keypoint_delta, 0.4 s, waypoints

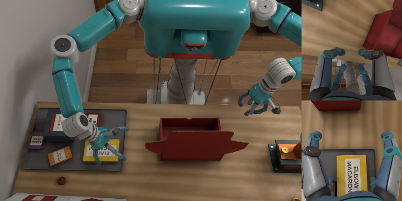R -148 1015 399, 49 87 -2, -64 35 -68, 126, tips 0 -85 115, 84 0 116, 0 84 116, -84 0 116. L 381 931 525, -22 97 -10, -42 -19 -89, 45, tips 0 29 123, 29 0 123, 0 -29 123, -29 0 123. Base. Camera 1899, 0 86 51, 100 0 0

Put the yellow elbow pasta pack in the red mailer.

R501503500500499503501499501t500500500i501500499m500501499r499500499 L500500500502501504498499496t500500500i500500500m500500500r500500500 B500500500
